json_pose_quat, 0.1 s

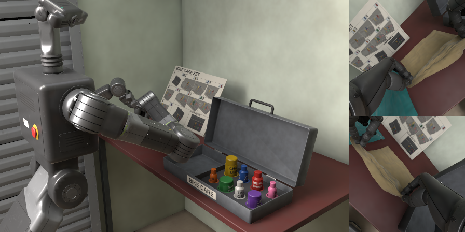R 460 52 84, -3 -6 -100, 97 24 -4, 0, tips 15 38 125, 24 50 126, 7 52 126, -10 43 56, -22 42 51. L 474 261 84, -4 -2 -100, -98 20 4, 0, tips 14 -40 125, 25 -47 125, 6 -49 125, -10 -43 56, -22 -42 51. Base. Camera -392 -1177 736, 56 76 -34, 80 -60 -2
{"right": {"position": [0.460, 0.052, 0.084], "rotation": [0.007, 0.617, 0.786, -0.030], "gripper": 0.000, "thumb": [0.015, 0.038, 0.125], "index": [0.024, 0.050, 0.126], "middle": [0.007, 0.052, 0.126], "ring": [-0.010, 0.043, 0.056], "little": [-0.022, 0.042, 0.051]}, "left": {"position": [0.474, 0.261, 0.084], "rotation": [0.022, 0.633, -0.774, -0.005], "gripper": 0.000, "thumb": [0.014, -0.040, 0.125], "index": [0.025, -0.047, 0.125], "middle": [0.006, -0.049, 0.125], "ring": [-0.010, -0.043, 0.056], "little": [-0.022, -0.042, 0.051]}, "base": [0.000, 0.000, 0.000]}

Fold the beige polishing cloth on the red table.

{"right": {"position": [0.483, 0.050, 0.092], "rotation": [0.007, 0.620, 0.783, -0.044], "thumb": [0.020, 0.076, 0.106], "index": [0.018, 0.032, 0.117], "middle": [0.004, 0.032, 0.114], "ring": [-0.010, 0.043, 0.055]}, "left": {"position": [0.497, 0.261, 0.090], "rotation": [0.036, 0.623, -0.782, -0.007], "thumb": [0.020, -0.075, 0.106], "index": [0.018, -0.031, 0.117], "middle": [0.004, -0.032, 0.115]}}
